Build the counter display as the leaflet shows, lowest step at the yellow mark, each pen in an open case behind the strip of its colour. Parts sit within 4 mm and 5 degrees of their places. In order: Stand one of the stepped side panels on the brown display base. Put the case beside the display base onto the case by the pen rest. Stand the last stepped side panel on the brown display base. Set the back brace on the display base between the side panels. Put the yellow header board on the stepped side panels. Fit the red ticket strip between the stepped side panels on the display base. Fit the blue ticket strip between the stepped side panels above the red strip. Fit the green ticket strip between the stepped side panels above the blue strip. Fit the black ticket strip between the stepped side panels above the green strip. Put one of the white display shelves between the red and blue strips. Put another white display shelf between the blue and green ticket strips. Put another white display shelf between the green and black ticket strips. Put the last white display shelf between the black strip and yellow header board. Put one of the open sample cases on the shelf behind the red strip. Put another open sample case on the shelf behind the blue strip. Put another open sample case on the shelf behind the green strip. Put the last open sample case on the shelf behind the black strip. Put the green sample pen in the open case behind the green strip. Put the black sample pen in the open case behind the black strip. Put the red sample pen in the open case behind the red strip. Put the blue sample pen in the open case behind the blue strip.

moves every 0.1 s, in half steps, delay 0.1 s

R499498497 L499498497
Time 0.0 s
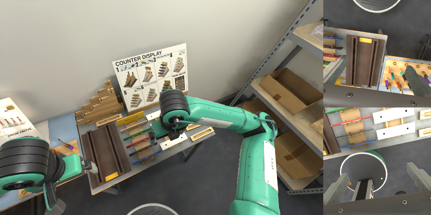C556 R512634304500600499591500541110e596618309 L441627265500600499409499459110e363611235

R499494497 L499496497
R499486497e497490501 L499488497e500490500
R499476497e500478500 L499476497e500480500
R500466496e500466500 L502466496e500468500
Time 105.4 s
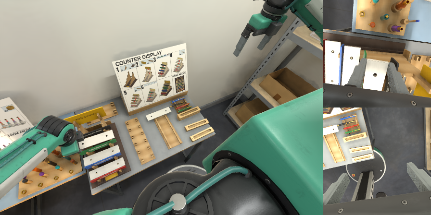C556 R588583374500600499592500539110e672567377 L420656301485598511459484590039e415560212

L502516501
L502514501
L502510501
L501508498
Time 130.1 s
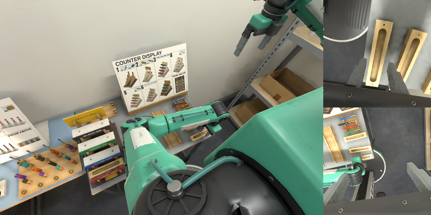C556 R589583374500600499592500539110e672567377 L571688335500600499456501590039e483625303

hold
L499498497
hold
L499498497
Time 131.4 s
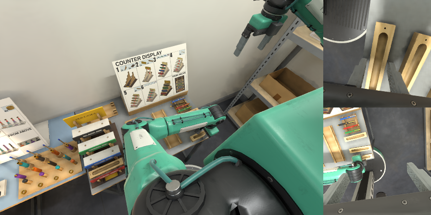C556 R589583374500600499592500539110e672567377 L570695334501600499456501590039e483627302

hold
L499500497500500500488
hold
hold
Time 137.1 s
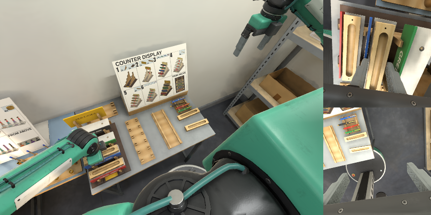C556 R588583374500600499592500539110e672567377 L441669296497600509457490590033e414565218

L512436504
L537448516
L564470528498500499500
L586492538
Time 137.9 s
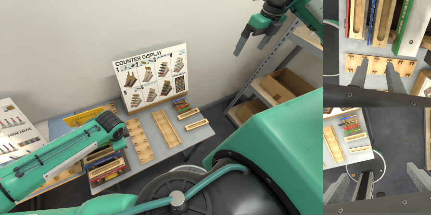C556 R588583374500600499592500539110e672567377 L466661307498600507458493590033e413573231

L602524542498502499507
L602526542
L600526541498500499500
L600524541496502498500
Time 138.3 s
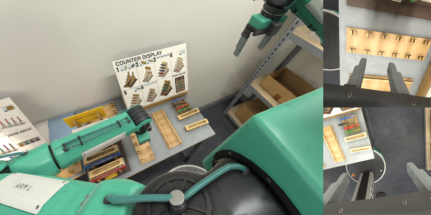C556 R588583374500600499592500539110e672567377 L488666316498600506459494591040e418588253

L600524541e554554598
L600524541498502499500e560550595
L599524543e567550589
L599526543498502499500e573548583
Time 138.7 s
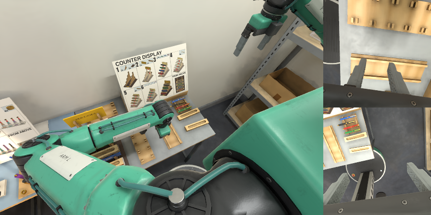C556 R588583374500600499592500539110e672567377 L509672325499600504460496591040e429600274

L599526543
L600524541498500499500
L600524541498500499500
L599524540499502497500
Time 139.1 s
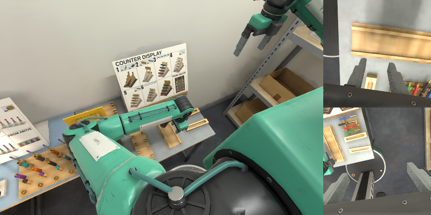C556 R589583374500600499592500539110e672567377 L531678335499600502460498592040e446610291

L599526540499502497500
L596526541
L596526541500502500500e595516552
L587526536498502499500
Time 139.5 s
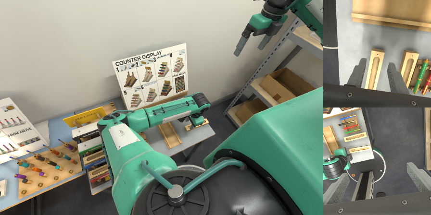C556 R589583374500600499592500539110e672567377 L552684344500600500461500592040e466617303

L572524531
L541516516
hold
L496498498
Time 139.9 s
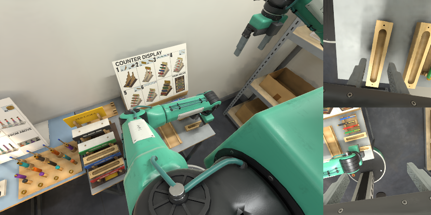C556 R589583375500600499592500539110e672567377 L565688350500600499462501592040e482619309

hold
hold
hold
hold
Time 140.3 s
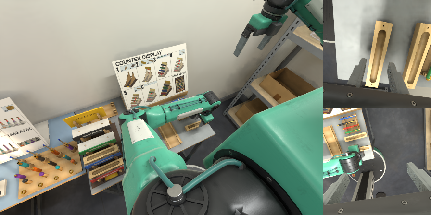C556 R589583374500600499592500539110e672567377 L564688350500600499462501592040e481619309

L497498496
hold
hold
hold
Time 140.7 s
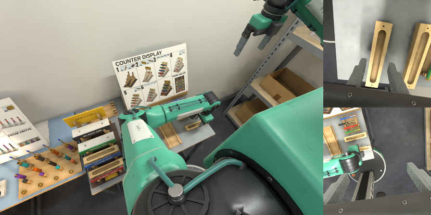C556 R589583374500600499592500539110e672567377 L564688349500600500462501592040e481619309

hold
L499526497
L499548497
L499540497
L499516497
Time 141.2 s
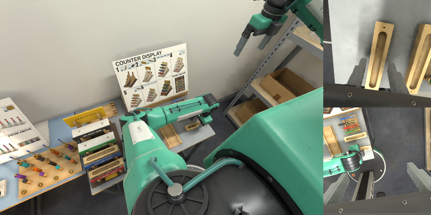C556 R589583374500600499592500539110e672567377 L564694349500600499462501592040e482621308

hold
hold
L499498497500500500487
hold
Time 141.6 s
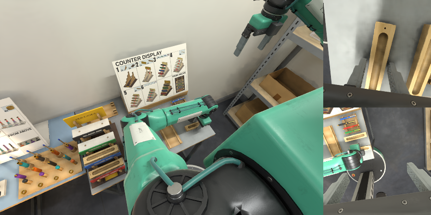C556 R589583374500600499592500539110e672567377 L564696349500600500462501592040e483622307

hold
hold
L499492497
L493466496
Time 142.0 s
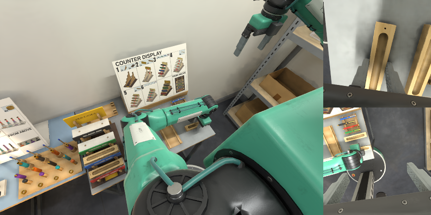C556 R589583374500600499592500539110e672567377 L564696349500600499462501592030e483622307

L483440494
L459428484
L434434476502498501500e425470490
L414444471e412468479
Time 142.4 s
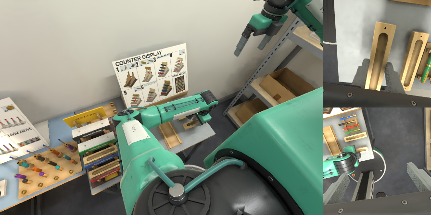C556 R589583374500600499592500539110e672567377 L558684347500600500462500592030e477619307

L407454467e410470466
L403462465502500501500e410470457
L401466466
L401468466502498501500
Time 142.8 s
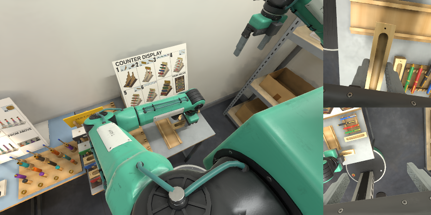C556 R589583374500600499592500539110e672567377 L538674341500600502461498592030e457612301

L401470466502498501500
L401470466502498501500
L401470466
L401470466502498501500
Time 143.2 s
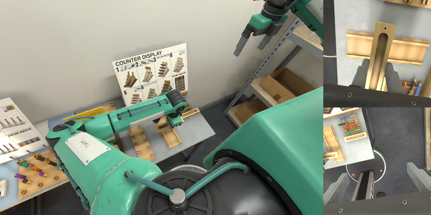C556 R589583374500600499592500539110e672567377 L517668334500600503460497591030e439605288

L399470465
L401470465502500501500e439444425
L401470466501500503500
L401470466501498503500
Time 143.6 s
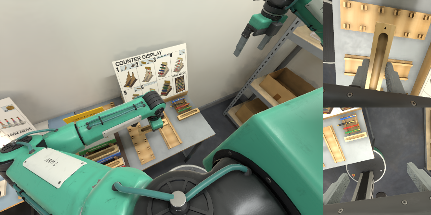C556 R588583374500600499592500539110e672567377 L496662327499600505459495591030e425594271

L401470466502498501500
L402468467504498502500
L402468467
L401470466
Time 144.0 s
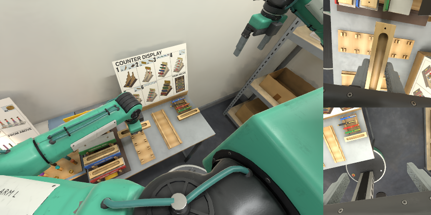C556 R588583374500600499592500539110e672567377 L474656321498600506458493591030e416582252

L401470466502498501500
L402474467
L401480466501498503500
L402492467
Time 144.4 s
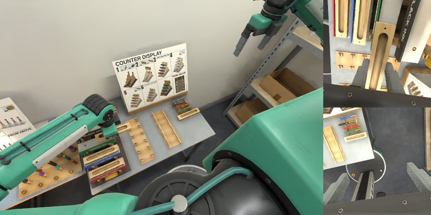C556 R588583374500600499592500539110e672567377 L453650314498600507457492590030e412571233

L409506468503500504500
L432530475
L459544484
L483532494
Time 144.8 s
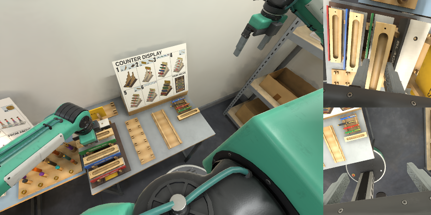C556 R588583374500600499592500539110e672567377 L436654308496600508457491590030e413565221

hold
hold
L504496497500498500500
hold
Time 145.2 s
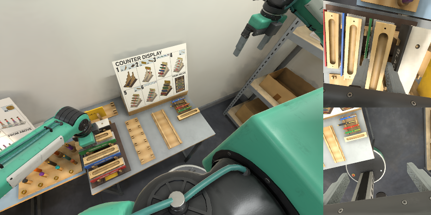C556 R588583374500600499592500539110e672567377 L435657308496600508457491590030e413566221

hold
L500506500
L501512503501500498500
L502514501
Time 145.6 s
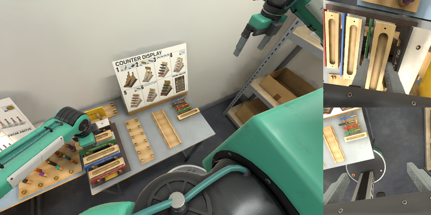C556 R588583374500600499592500539110e672567377 L435658308496600508457491590030e413566221

L503512499e497498510
L501510498e498500508
L501506498502500501503e499500506
Le500502504
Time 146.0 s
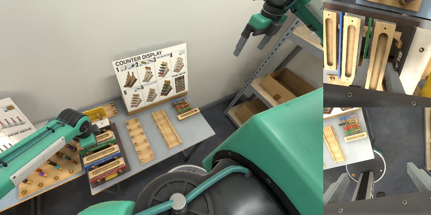C556 R588583374500600499592500539110e672567377 L434661308497600509456491590030e413566222

L503496499
L503484499
L504468497
L505446498
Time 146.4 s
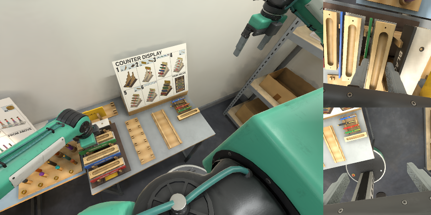C556 R588583374500600499592500539110e672567377 L435659308497600509457490590033e413566222

L510430503
L530436512
L553454524498500499500
L575480537
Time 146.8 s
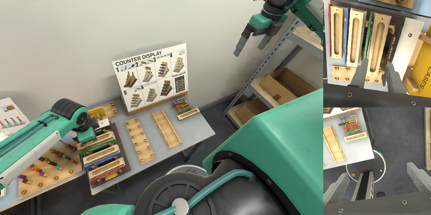C556 R588583374500600499592500539110e672567377 L439647310497600509457490590033e413563220

L589502546496500498500
L593518546
L593528546
L592532544498500499500e510548597
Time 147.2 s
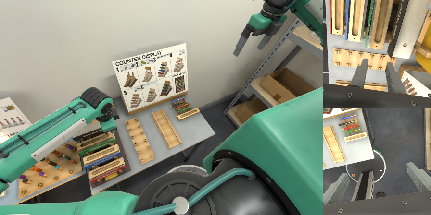C556 R588583374500600499592500539110e672567377 L457648320498600507456492590033e412570235

L590534543498500499506
L589534542498500499500
L590534543
L590534543498500499500
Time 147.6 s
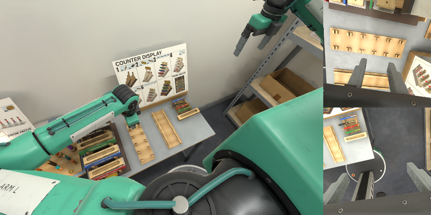C556 R588583374500600499592500539110e672567377 L476655329498600506456494590039e416581255

L591534541
L589534542498500499500
L589534542e552540584
L588534544499500497500
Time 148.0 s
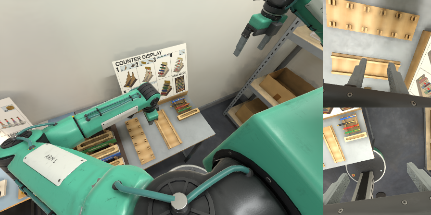C556 R588583374500600499592500539110e672567377 L495663339499600504456496590039e425593274

L588534544
L589534542498500499500
L589532542
L588532544498500499500
